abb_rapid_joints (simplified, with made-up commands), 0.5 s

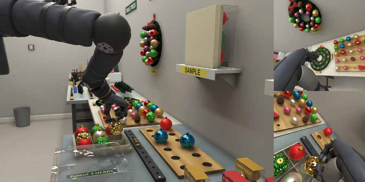R joints 74 59 -113 122 16 -61 96, 465 -234 82, 5 0 -100, 100 -6 5, 2, tips 17 34 106, 18 58 108, 7 44 68, -10 41 61, -22 40 55. L joints 91 42 -64 107 66 -97 57, 559 170 427, 0 0 -100, -100 0 0, 96, tips 15 12 123, 21 -106 124, 4 -106 125, -13 -107 122, -28 -104 102. Torso joints 764. Base. Camera -111 -965 377, 68 72 -18, 73 -69 0
T_ROB_R: MoveAbsJ [73.7,59.2,-112.9,122.1,16.3,-61.1,96.1], v10, fine, tool0;
T_ROB_R: g_MoveTo 2.3;
T_ROB_R: Set_thumb [17.4,33.5,106.1];
T_ROB_R: Set_index [18.3,57.9,108.1];
T_ROB_R: Set_middle [6.8,43.7,68.4];
T_ROB_R: Set_ring [-10.0,41.3,61.1];
T_ROB_R: Set_little [-21.7,40.4,55.4];
T_ROB_L: MoveAbsJ [91.5,42.2,-64.3,106.6,65.6,-97.2,56.9], v10, fine, tool0;
T_ROB_L: g_MoveTo 96.0;
T_ROB_L: Set_thumb [15.1,12.0,123.1];
T_ROB_L: Set_index [21.1,-105.7,124.2];
T_ROB_L: Set_middle [4.0,-106.2,125.3];
T_ROB_L: Set_ring [-12.5,-106.9,121.5];
T_ROB_L: Set_little [-28.1,-104.4,102.2];
Set_torso [764.0];
Set_base [0.0,0.0,0.0];

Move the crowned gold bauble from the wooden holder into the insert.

T_ROB_R: MoveAbsJ [69.7,59.4,-112.1,120.5,10.9,-59.0,101.0], v40, fine, tool0;
T_ROB_R: g_MoveTo 0.2;
T_ROB_R: Set_thumb [17.3,34.9,105.1];
T_ROB_R: Set_index [18.3,54.9,106.7];
T_ROB_R: Set_middle [6.7,43.7,68.3];
T_ROB_R: Set_ring [-10.0,41.5,61.1];
T_ROB_R: Set_little [-21.4,40.4,55.3];
T_ROB_L: MoveAbsJ [91.5,42.2,-64.3,106.6,65.6,-97.3,56.9], v10, fine, tool0;
